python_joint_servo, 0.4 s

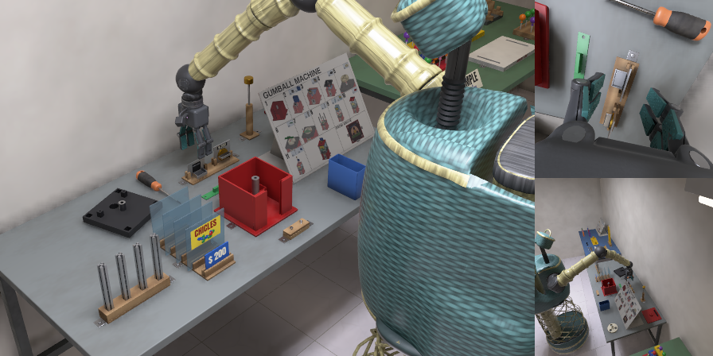R joints 122 5 10 79 -15 -45 -69, 886 -193 104, -1 0 -100, 99 -15 -1, 70. Torso joints 596. Base. Camera -340 1161 1191, 48 -68 -55, -82 -58 0
arm.servo_j([2.133, 0.087, 0.172, 1.373, -0.269, -0.794, -1.207])
arm.gripper.move(0.070)
torso.move(0.596)
base.move(0.000, 0.000, 0.000)

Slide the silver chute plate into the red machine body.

arm.servo_j([2.079, 0.081, 0.169, 1.353, -0.272, -0.760, -1.199])
arm.gripper.move(0.024)
